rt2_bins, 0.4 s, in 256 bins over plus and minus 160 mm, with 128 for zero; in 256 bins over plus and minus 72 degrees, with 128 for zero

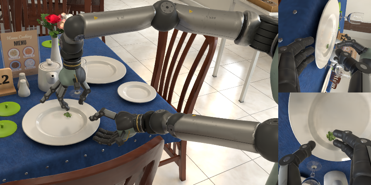R 649 -515 70, 0 1 -100, 100 -8 0, 38, tips 0 -29 145, 23 26 146, 0 26 146, -23 103 129. L 614 -376 48, 63 -67 -38, 26 -28 92, 46, tips 0 33 145, 23 -31 147, 0 -31 146, -23 -30 146. Camera 964 398 731, -46 -71 -53, -87 49 9

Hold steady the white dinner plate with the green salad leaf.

0 128 128 128 128 128 128 179 128 128 128 128 128 128 128 128 128 128 128 128 135 120 128 128 128 128 177 128 122 128 128 135 128 128 128 128 128 128 128
